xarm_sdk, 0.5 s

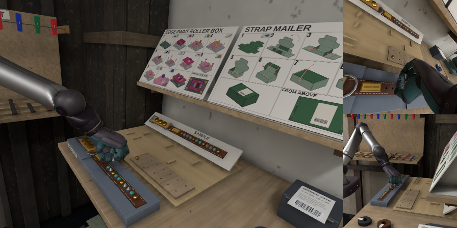R 492 -86 43, 1 -1 -100, 90 -43 1, 3, tips 18 33 107, 18 57 108, 7 45 64, -10 42 57, -22 41 52. Base. Camera 207 -605 402, 69 66 -30, 71 -70 8
arm.set_servo_cartesian([492.4, -86.5, 42.6, 179.5, 0.1, 64.8])
arm.set_gripper_position(24)
arm.move_thumb(17.7, 33.3, 106.7)
arm.move_index(18.4, 57.3, 107.9)
arm.move_middle(6.5, 44.6, 63.9)
arm.move_ring(-9.8, 41.9, 57.0)
arm.move_little(-21.8, 41.4, 51.8)
base.move(0.0, 0.0, 0.0)

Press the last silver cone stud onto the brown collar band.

arm.set_servo_cartesian([472.6, -73.7, 35.1, 180.0, -0.1, 64.7])
arm.set_gripper_position(4)
arm.move_thumb(17.6, 36.8, 104.7)
arm.move_index(19.4, 52.3, 105.9)
arm.move_middle(6.5, 44.6, 63.8)
arm.move_ring(-10.8, 42.8, 56.0)
arm.move_little(-21.4, 41.4, 52.1)
base.move(0.0, -0.1, 0.0)
